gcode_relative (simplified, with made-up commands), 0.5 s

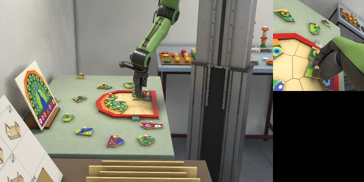R 96 -328 816, 3 -3 -100, -92 -39 -1, 11, tips 15 32 125, 24 57 126, 6 59 126, -10 42 57. Base. Camera 1497 469 1404, -82 -47 -34, -50 87 1

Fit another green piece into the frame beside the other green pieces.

G91 G1 X-8.8 Y-33.9 Z24.0 A-1.9 B-1.0 C6.6 S36.0
M100 (thumb) -0.2 -8.8 -1.0
M100 (index) -0.1 12.9 -0.1
M100 (middle) 0.0 12.4 -1.1
M100 (ring) 0.0 -2.0 7.7
